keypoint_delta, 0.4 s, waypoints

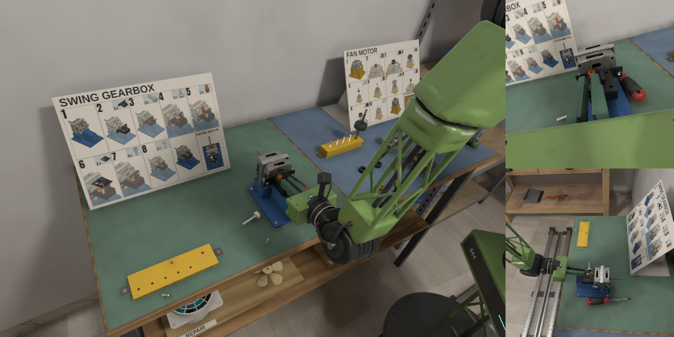R 128 562 577, -46 19 86, 88 -2 48, 8. Base. Camera 680, 5 67 74, 100 -8 0

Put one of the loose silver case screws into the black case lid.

R500504500487500493513500507
